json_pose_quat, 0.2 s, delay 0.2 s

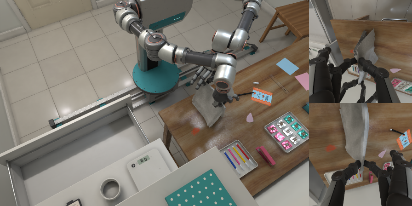R 770 -72 940, 8 21 -97, -3 98 21, 0, tips 0 -6 146, 23 78 145, 0 11 148, -23 77 145. L 632 -62 940, 28 -32 -90, 8 95 -31, 0, tips 0 4 145, 23 -78 145, 0 -13 147, -23 -77 145. Base. Camera 1056 -612 1857, -43 24 -87, 48 88 1
{"right": {"position": [0.770, -0.072, 0.940], "rotation": [0.043, -0.010, 0.993, 0.108], "gripper": 0.000, "thumb": [0.000, -0.006, 0.146], "index": [0.023, 0.078, 0.145], "middle": [0.000, 0.011, 0.148], "ring": [-0.023, 0.077, 0.145]}, "left": {"position": [0.632, -0.062, 0.940], "rotation": [0.146, 0.019, 0.976, -0.163], "gripper": 0.000, "thumb": [0.000, 0.004, 0.145], "index": [0.023, -0.078, 0.145], "middle": [0.000, -0.013, 0.147], "ring": [-0.023, -0.077, 0.145]}, "base": [0.000, 0.000, 0.000]}

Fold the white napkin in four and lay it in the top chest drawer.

{"right": {"position": [0.763, -0.072, 0.973], "rotation": [0.026, -0.008, 0.993, 0.118], "thumb": [0.000, 0.014, 0.135], "index": [0.023, 0.077, 0.145], "middle": [0.000, -0.020, 0.132]}, "left": {"position": [0.625, -0.063, 0.973], "rotation": [0.133, 0.018, 0.978, -0.161], "thumb": [0.000, -0.031, 0.118], "index": [0.023, -0.079, 0.145], "middle": [0.000, 0.037, 0.106], "ring": [-0.023, -0.078, 0.145]}}
